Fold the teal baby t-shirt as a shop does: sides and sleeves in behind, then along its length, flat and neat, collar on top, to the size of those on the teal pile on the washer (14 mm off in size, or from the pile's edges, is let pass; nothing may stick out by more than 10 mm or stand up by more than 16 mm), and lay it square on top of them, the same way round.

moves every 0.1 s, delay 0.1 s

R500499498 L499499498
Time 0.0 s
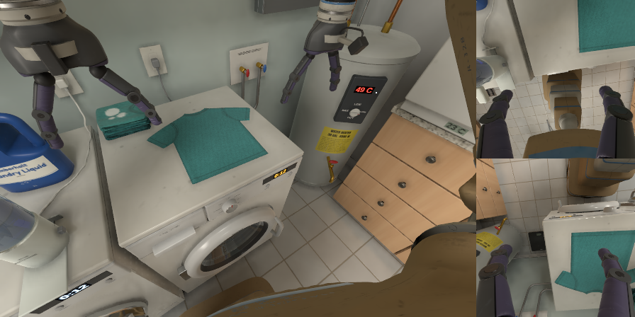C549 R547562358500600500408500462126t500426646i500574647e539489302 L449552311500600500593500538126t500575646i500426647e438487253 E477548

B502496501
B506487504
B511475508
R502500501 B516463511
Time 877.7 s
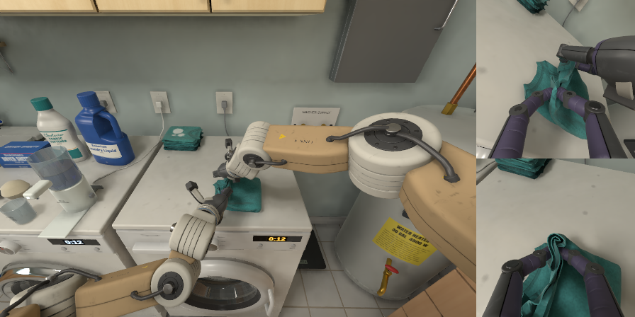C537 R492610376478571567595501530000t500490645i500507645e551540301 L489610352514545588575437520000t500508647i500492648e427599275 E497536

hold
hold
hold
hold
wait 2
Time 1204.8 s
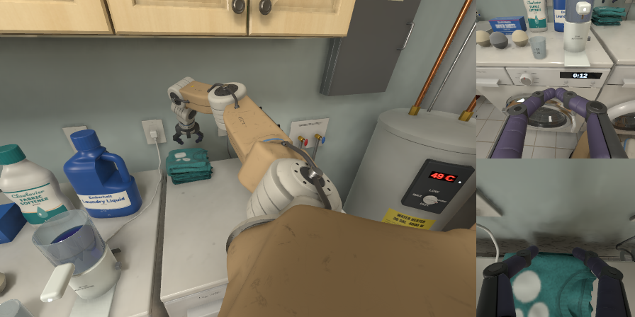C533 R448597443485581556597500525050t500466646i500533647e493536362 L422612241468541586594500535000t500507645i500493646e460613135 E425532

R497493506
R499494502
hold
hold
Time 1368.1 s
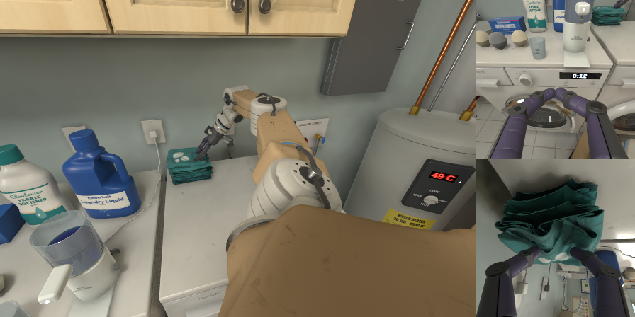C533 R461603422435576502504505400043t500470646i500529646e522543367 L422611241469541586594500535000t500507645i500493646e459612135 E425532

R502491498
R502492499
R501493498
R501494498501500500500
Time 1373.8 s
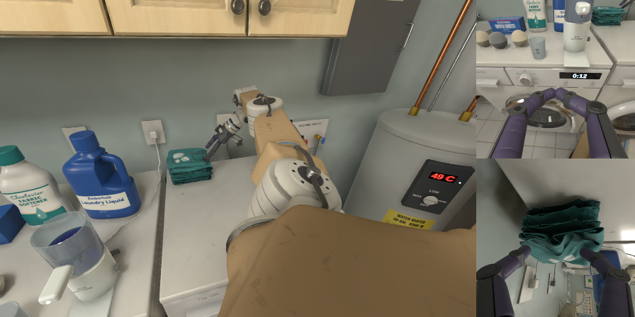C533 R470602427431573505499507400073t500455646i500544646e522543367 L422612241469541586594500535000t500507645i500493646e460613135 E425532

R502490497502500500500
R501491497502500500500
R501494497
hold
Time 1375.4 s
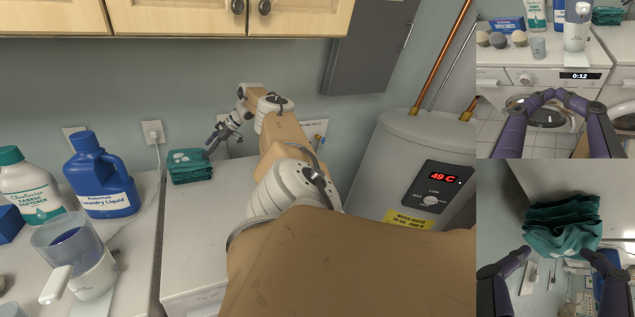C533 R470599427432573507499509400073t500455646i500544646e525543367 L422612241469541586594500535000t500507645i500493646e460613135 E425532

R496501498498500499500
R496502498
R495501497498500500500
R497502497498500500500t500499500i500501500
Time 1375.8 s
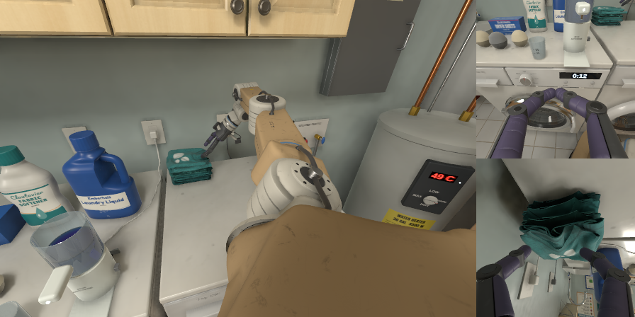C533 R468600427432573505499506400073t500455646i500544646e520542367 L422612241469541586594500535000t500507645i500493646e460613135 E425532

R498502498498500500500
R498503498498500500500
R499503498498500500500
R500502497
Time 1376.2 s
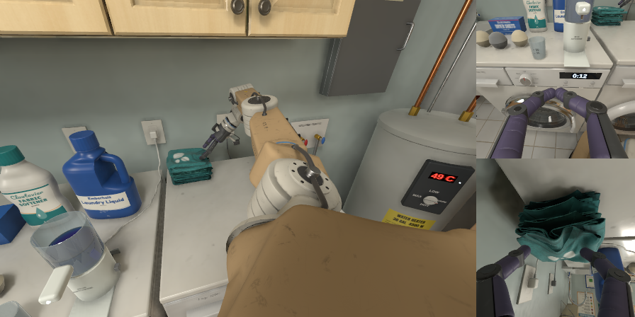C533 R466602426432573503499503400074t500454646i500545646e516543367 L422612241469541586594500535000t500507645i500493646e460613135 E425532

R501502498499500501500
R501503499
R500504498500500500500
R501504498 Li500503498
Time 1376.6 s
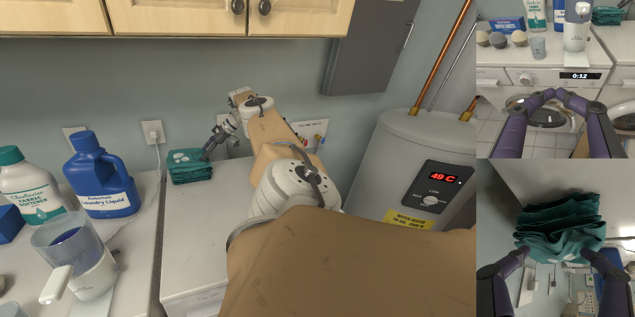C533 R466604426432573501499501400074t500454646i500545646e516544367 L422612241469541586594500535000t500507645i500493646e460613135 E425532

R501503498
R501503498
Li500503499
hold
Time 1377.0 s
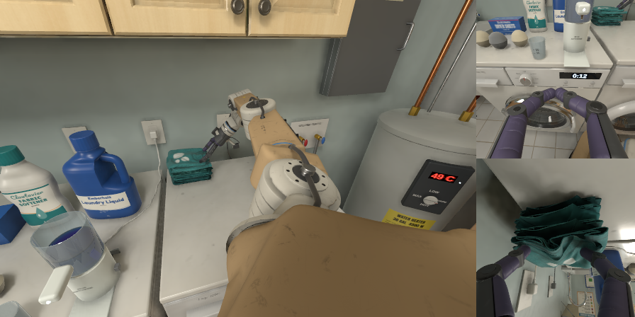C533 R466606426432573502499502400074t500454646i500545646e517545367 L422612241469541586594500535000t500507645i500493646e460613135 E425532

hold
R501498498
R501499498
hold
R501500498
Li500504499
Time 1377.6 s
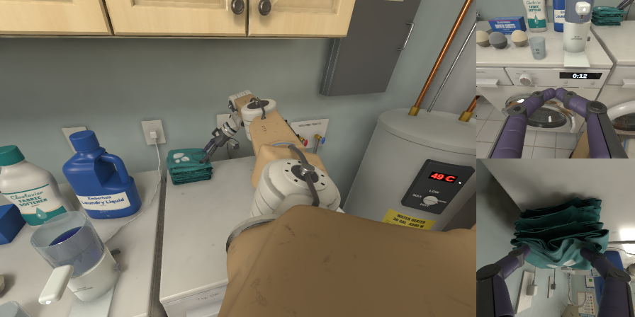C533 R466606426432573502499502400074t500454646i500545646e517546367 L422612241469541586594500535000t500507645i500493646e460613135 E425532

R501500498
hold
R501499498
R501500498
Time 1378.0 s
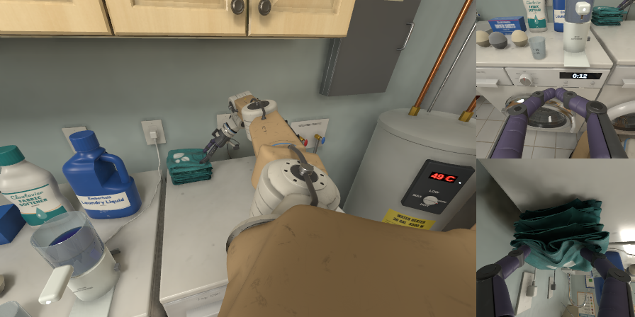C533 R466607426432573502499502400074t500454646i500545646e518546368 L422612241469541586594500535000t500507645i500493647e460613135 E425532

Ri500501501
hold
R500500498
hold
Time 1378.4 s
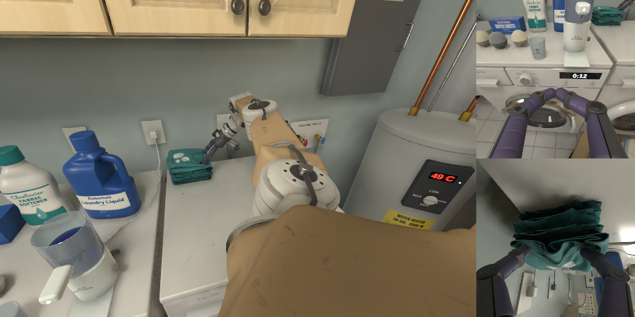C533 R466608426432573502499501400075t500454646i500545647e518546368 L422612241469541586594500535000t500507645i500493647e460613135 E425532

R501498498
Rt500501500i500501500
hold
hold
Ri500502500
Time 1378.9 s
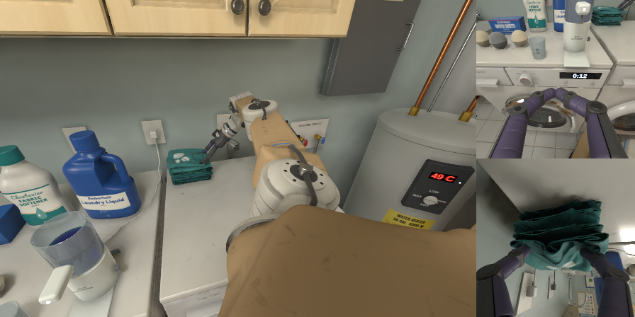C533 R466607426432573502499502400074t500454646i500545647e518546368 L422612241469541586594500535000t500507645i500493647e460613135 E425532

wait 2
Rt500501501
R502498499
R503498499
R503499499
R504499499
Rt500500499
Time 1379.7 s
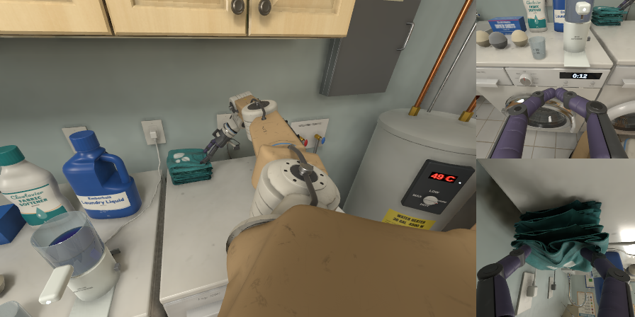C533 R467607426432573502499502400074t500455647i500546647e518546368 L422612241469541586594500535000t500507645i500493647e460613135 E425532

R504498499t500499499
Ri500501499
R503498499
R503498499
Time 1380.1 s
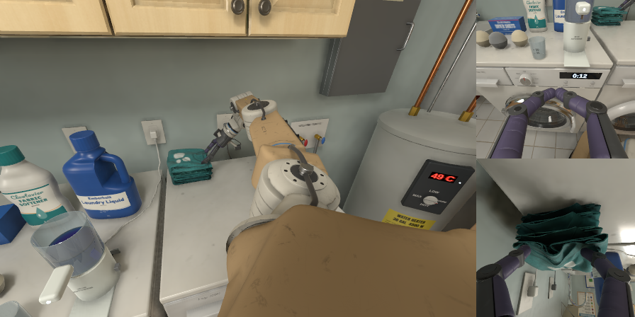C533 R468607427432573502499501400075t500454646i500546646e518546368 L422612241469541586594500535000t500507645i500493647e460613135 E425532

R503498499
R503498498
R503498498
R503498499i500499501
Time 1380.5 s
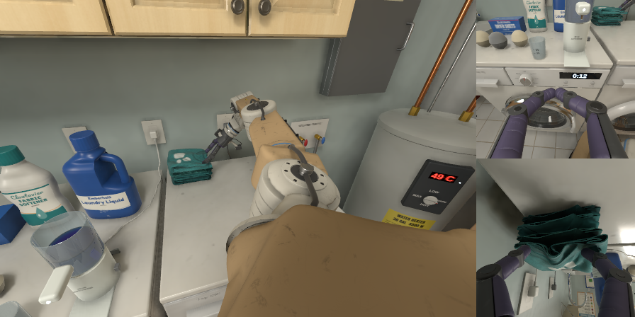C533 R469607427432573502499502400076t500454646i500547646e518546368 L422612241469541586594500535000t500507645i500493647e460613135 E425532

R503498499
hold
hold
Ri500499500
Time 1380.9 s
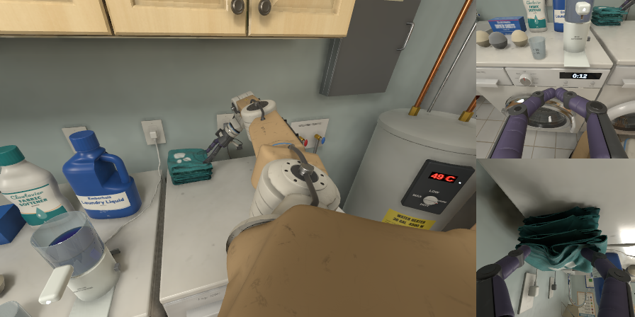C533 R470607427432573502499502400075t500454646i500546647e518546368 L422612241469541586594500535000t500507645i500493647e460613135 E425532

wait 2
Ri500499500
R500496498501500500500
R500492497502500500500
R501488497503500501500i500499500
R501486496503500501500
R501486496503500500500
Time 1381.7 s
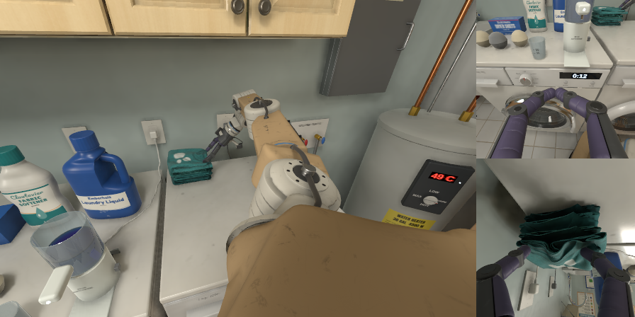C533 R470605427432573503499504400075t500454646i500545647e520545367 L422612241469541586594500535000t500507645i500493647e460613135 E425532

R500486496502500500500
R500486495504499500500t500499500i500501500
R499485493508497498500
R500483493512495497500i500502500
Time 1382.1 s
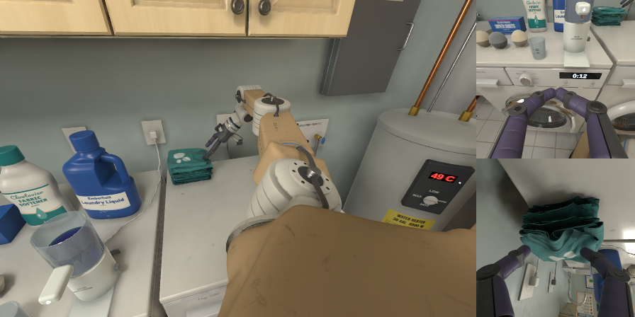C533 R469600426432573506499508400075t500454646i500545647e525544367 L422612241469541586594500535000t500507645i500493647e460613135 E425532

R499483494513495496500
R497484494513495496500t500499500
R496486495514495496500
R497488496514495496500t500498500i500502500
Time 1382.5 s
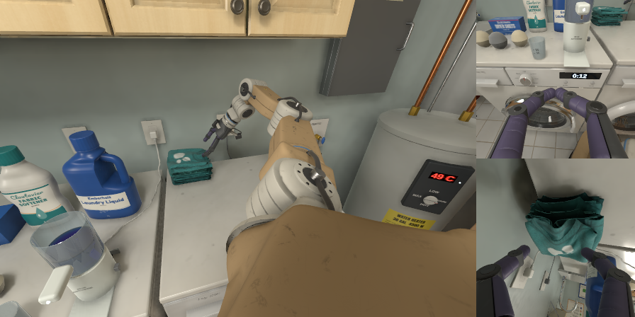C533 R469594425435575515507525404077t500453646i500547647e536546365 L422612241469541586594500535000t500507645i500493647e460613135 E425532

R497491497512494496500
R496493497511494495500t500498500i500502500
R496495498510493492500
R495495499509493491500t500498500i500502500
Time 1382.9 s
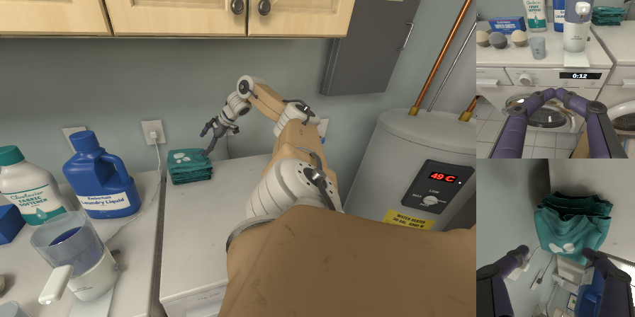C533 R467591424439575523517542411081t500451646i500548647e539548364 L422612241469541586594500535000t500507645i500493647e460613135 E425532

R494496500509492490500t500499500
R494497501509493490500t500498500i500502500
R494496501509493490500t500499500
R493496502508493491500t500498500i500502500
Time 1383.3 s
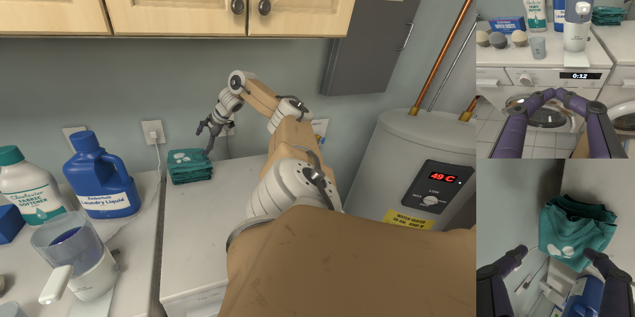C533 R465590425447580527533549419084t500449646i500550647e535545366 L422612241469541586594500535000t500507645i500493647e460613135 E425532

R493496503508493490500
R493497503509493490500t500498500i500502500
R492497503509493490500t500499500
R492497503509493490500t500499500i500502500
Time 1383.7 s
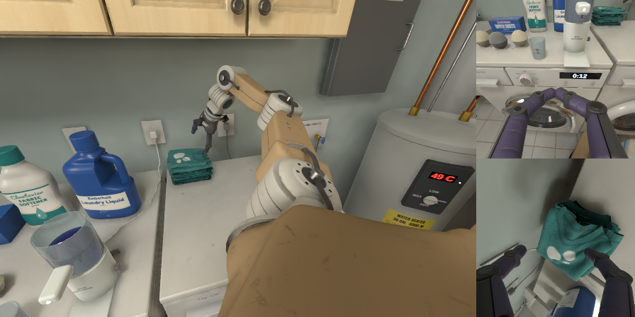C533 R462590427456584533549553431088t500447646i500552647e526541367 L422612241469541586594500535000t500507645i500493647e460613135 E425532

R492497503509493490500t500499500
R493497503509493490500t500498500i500502500
R493498503508493491500
R493498503508492491500
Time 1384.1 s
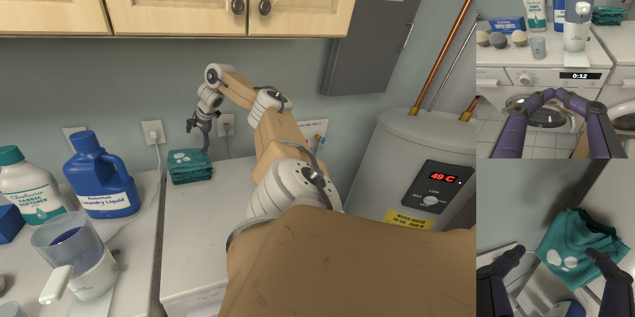C533 R458589429465585539564552443091t500446646i500554647e520539367 L422612241469541586594500535000t500507645i500493647e460613135 E425532

R493498503508492490500t500499500i500501500
R493498503507491490500t500499500i500502500
R493498503507491490500t500499500
R494498503506491491500t500499500
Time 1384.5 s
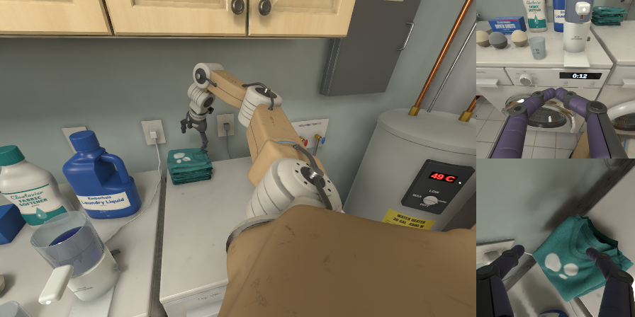C533 R455590431472586543577547457094t500444646i500555647e513537367 L422612241469541586594500535000t500507645i500493647e460613135 E425532

R494499503506491491500t500499500
R494499503506491490500t500499500i500501500
R493499503507491490500t500499500
R493500503507491490500t500499500i500502500
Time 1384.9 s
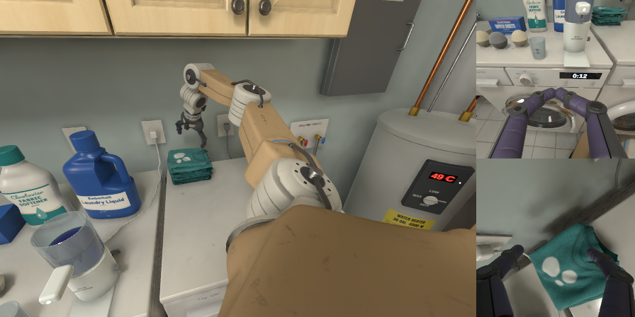C533 R453590433478585547588538472096t500443646i500556647e507535366 L422612241468541586594500535000t500507645i500493647e460613135 E425532

R493500503506491491500t500499500
R494500504506491491500t500498500
R493500504506490491500t500499500
R493501504506490490500t500499500i500501500
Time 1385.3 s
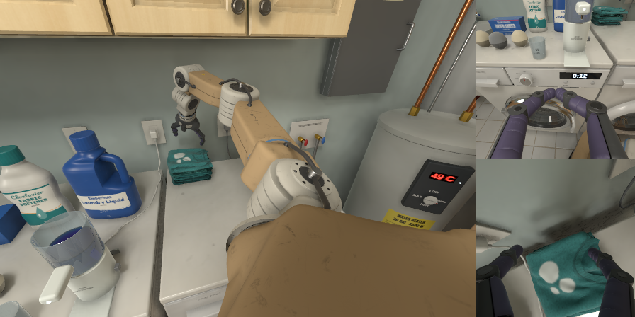C533 R450591436483584552595527487099t500442646i500557647e500535364 L422612241469541586594500535000t500507645i500493647e460613135 E425532

R494501504507491490500
R494501504507491490500t500499500i500502500
R494502504506491491500t500499500
R493502504506491491500t500498500
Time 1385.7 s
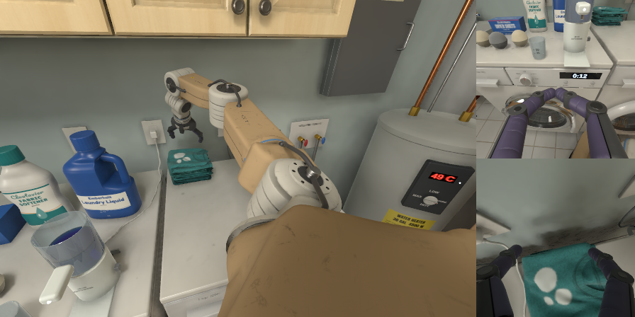C533 R447592438488581557599513502101t500441646i500559647e494535362 L422612241469541586594500535000t500507645i500493647e461613135 E425532

R493502504506490490500t500499500
R494501503506492492500
R498499501504496496500 Li500503498
hold
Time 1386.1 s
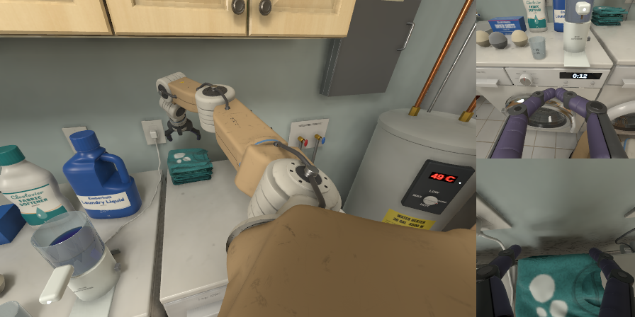C533 R444593441490578561599500515103t500440646i500559647e490536361 L423612241469541586594500535000t500507645i500493647e461613135 E425532

R502498498
R501498498500500500500 Li500503499
R501498498
hold
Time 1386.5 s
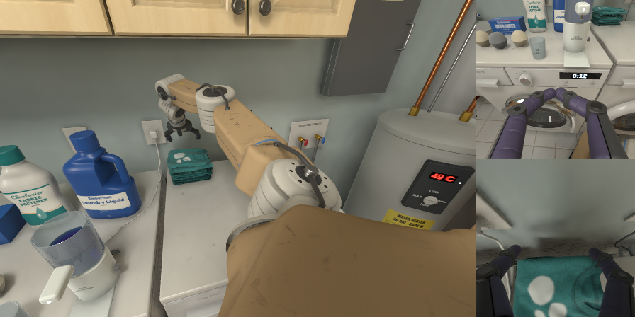C533 R444593441490578562599500515103t500440646i500559647e490536361 L423612241469541586594500535000t500507645i500493646e461613135 E425532

hold
hold
R502498498
hold
R502498498
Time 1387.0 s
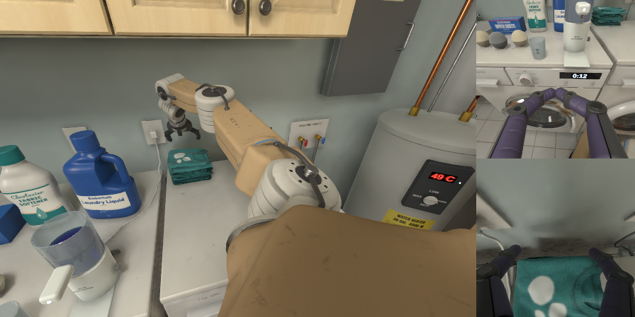C533 R444593441491578562599500515103t500440646i500559647e490536361 L423612241469541586594500535000t500507645i500493646e461613135 E425532

hold
hold
R504498488
R507498478e525495508
R508498474
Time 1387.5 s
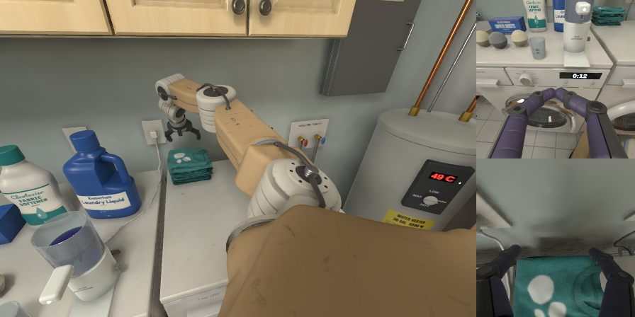C533 R445593439491578562599500515103t500440646i500559647e493536362 L423612241469541586594500535000t500507645i500493646e461613135 E425532

R507498474
R506498474499500500500
R507498475
R508498475 Li500504498
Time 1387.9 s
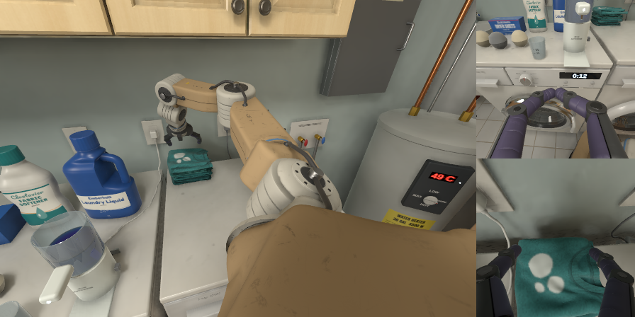C533 R447593428490578562599500516103t500440646i500559647e504535365 L422612241469541586594500535000t500507645i500493646e460613135 E425532

R507498476
R505498484
R503498493500500500500 Li500504499
hold
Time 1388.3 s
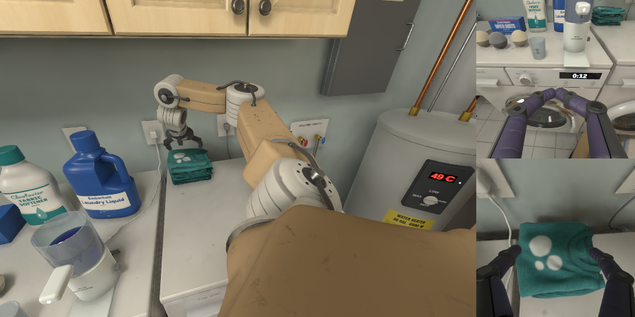C533 R449593421490578562599500516103t500440646i500559647e507535366 L422612241469541586594500535000t500507645i500493646e460613135 E425532

hold
hold
hold
R500498498
R499498498
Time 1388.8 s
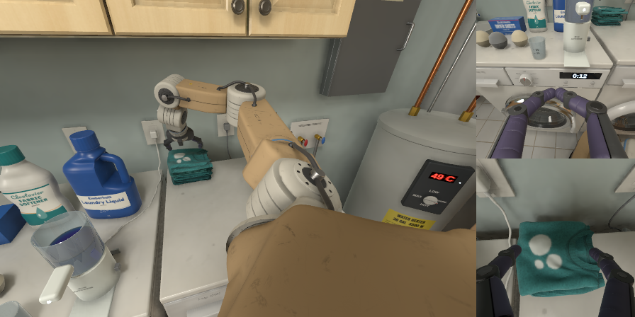C533 R449593420490578562599500516103t500440646i500559647e507535366 L422612241469541586594500535000t500507645i500493646e460613135 E425532

hold
hold
hold
R504498489e501496500
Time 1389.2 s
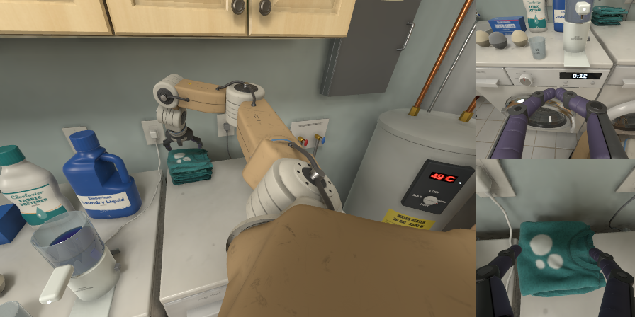C533 R449593420490578562599500516103t500440646i500559647e506535366 L422612241469541586594500535000t500507645i500493646e460613135 E425532

R507498479499500500500e504493500
R508498474e506489499
R508498474e504484497
R507498474e503482496
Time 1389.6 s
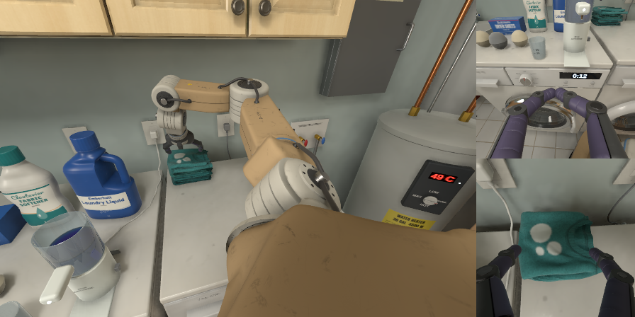C533 R451594413490578561599500516103t500440646i500559647e509533366 L422612241469541586594500535000t500507645i500493646e461613135 E425531

R507498474e501481495
R508498474e500482495
R508498475e498482494
R506498484
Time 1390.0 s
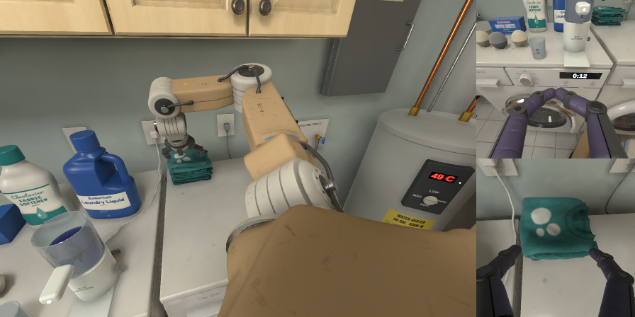C533 R454593402490578561599501516103t500440646i500559647e510525364 L422612241469541586594500535000t500507645i500493646e460613135 E425532

hold
R501499499 Li500503498
hold
hold
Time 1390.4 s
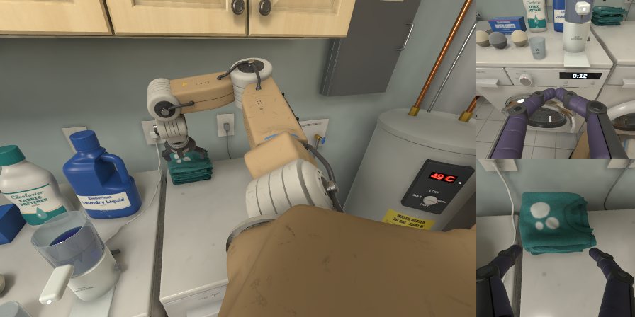C533 R455593400490579561599500516103t500440646i500559647e510523363 L422612241469541586594500535000t500507645i500493646e460613135 E425532

hold
R501499498t500503500i500498500
R502501497500499500500t500509501i500489501
R504503497t500505500i500496500
R504503497501499500500i500497499
R504503497501499500500i500499499
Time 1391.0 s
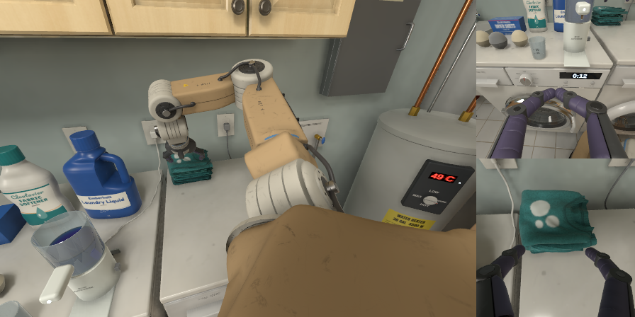C533 R455595399490579561599500517090t500446647i500553647e511524364 L422612241469541586594500535000t500507645i500493646e460613135 E425532

R504503497500499500500t500501500i500497500
R504503498500499500500t500503500i500497500
R504503498500498500500t500505500i500495500
R503503497
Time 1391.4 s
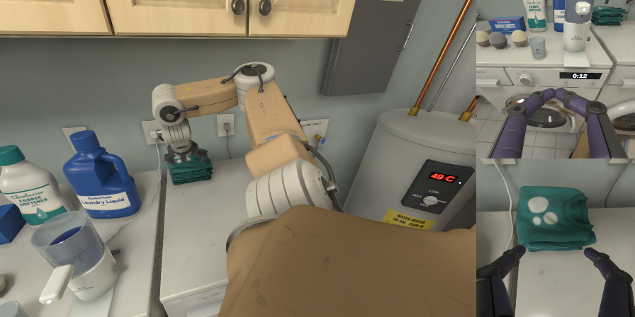C533 R456597399489578561598500518086t500448646i500550647e513525364 L422612241469541586594500535000t500507645i500493646e460613135 E425532

R503504497500499500500t500508500i500496500
R503504498500499500500t500502500i500495500
R503504498t500505500i500495500
R503504498501498500500t500506500i500495500
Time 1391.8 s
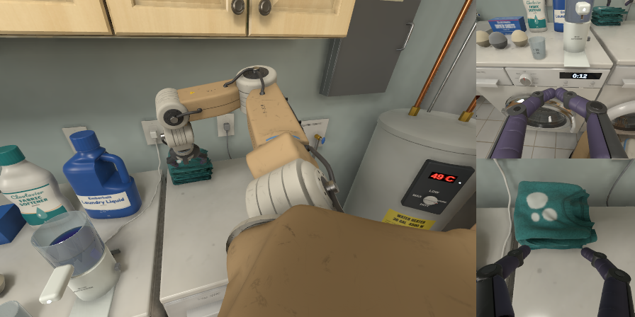C533 R457599398488579561598500520075t500454646i500546647e514527365 L422612241469541586594500535000t500507645i500493646e460613135 E425532

R503504498t500505500i500495500
R502504499500499500500t500504500i500495500
R502504499500499500500t500504500i500495500
R502504498t500505500i500495500
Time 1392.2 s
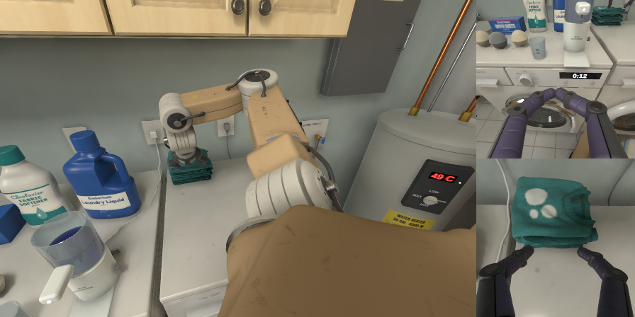C533 R458601398487578561598500522063t500460646i500539647e515529365 L422612241469541586594500535000t500507645i500493646e460613135 E425532

R501504498500499500500t500505500i500495500
R501504499t500505500i500495500
R501504499t500502499
R501504499t500507499i500490498e501507502
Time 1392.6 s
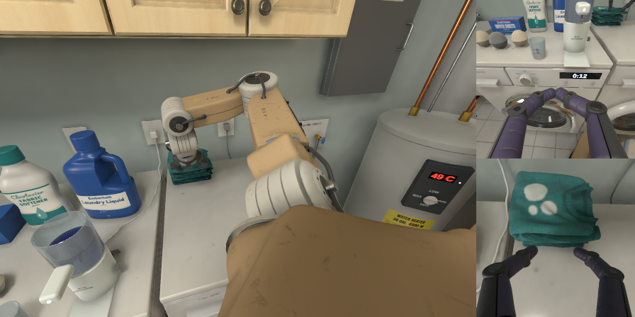C533 R458604398486578561597499523051t500466646i500534647e515530366 L422612241469541586594500535000t500507645i500493646e460613135 E425532

R500504499t500502500i500497500
R501504500
R500503500t500503500i500496500 Li500504499
R501503500t500503500i500497500
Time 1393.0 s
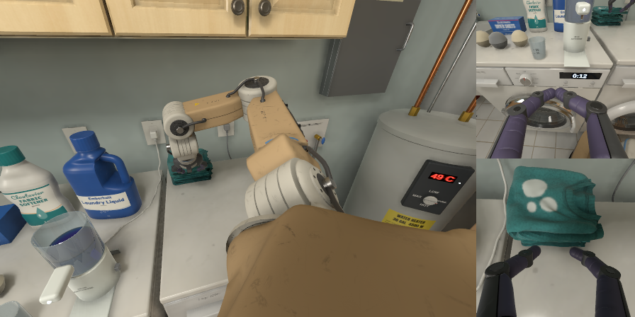C533 R458607398486578561597499523044t500469646i500529647e515532366 L422612241469541586594500535000t500507645i500493646e461613135 E425532

R501504500t500504499i500493498
R500504500t500502500i500499500e500507501
R500502501t500505499i500493499e503509502
R500500502t500510498i500486497
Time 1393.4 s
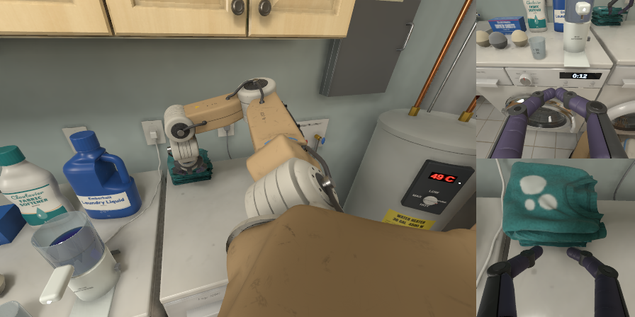C533 R458609399486578561597499523034t500474645i500524646e515534367 L422612241469541586594500535000t500507645i500493646e460613135 E425532

R501498503t500499501i500502501
R500498502
R500498502i500509502
R500498502
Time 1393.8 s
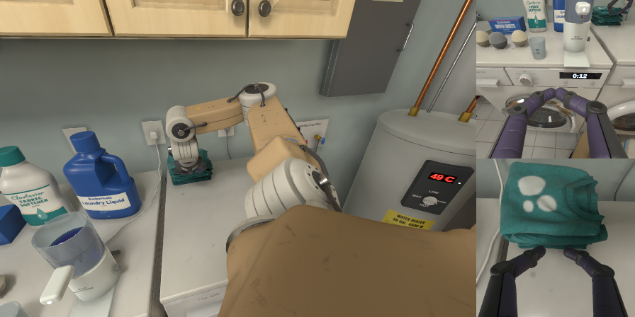C533 R458610400486578561597499523030t500475646i500522646e515535367 L422613241469541586594500535000t500507645i500493646e461613135 E425532

R500498502
R500497502
R500497502
R500498502
